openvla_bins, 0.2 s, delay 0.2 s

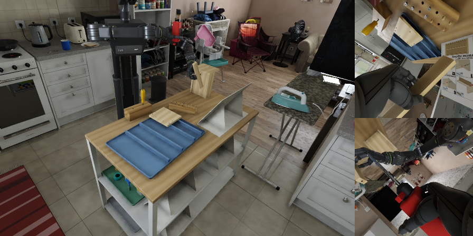R 25 -486 1202, 99 11 0, 5 -49 87, 31, tips 13 -2 106, 22 45 100, 4 38 100, -12 40 99, -24 48 90. L 138 -286 1385, 61 50 -62, 72 -68 15, 23, tips 13 -20 104, 18 -57 105, 2 -56 105, -10 -55 102, -23 -52 92. Base. Camera 1646, 7 -82 -57

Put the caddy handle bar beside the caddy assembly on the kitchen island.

128 128 128 128 128 128 49 128 128 128 128 128 128 128 128 128 128 128 128 128 128 128 128 128 128 128 128 128 25 128 128 128 128 127 129 128 128 128 128 128 128 128 128 128 116 163 133
